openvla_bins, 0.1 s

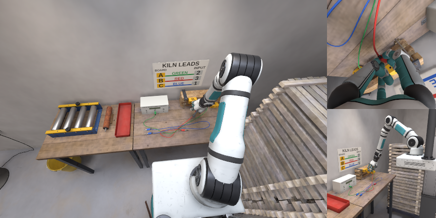R 262 -1 1052, -9 23 97, 0 -97 23, 33, tips 0 28 100, 14 -3 146, 14 18 147, -13 18 147, -11 -2 144. Base. Camera 975, 0 -59 -81

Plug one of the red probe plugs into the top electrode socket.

130 126 129 128 127 127 52 128 128 128 128 128 128 128 128 128 128 128 128 128 128 128 128 128 128
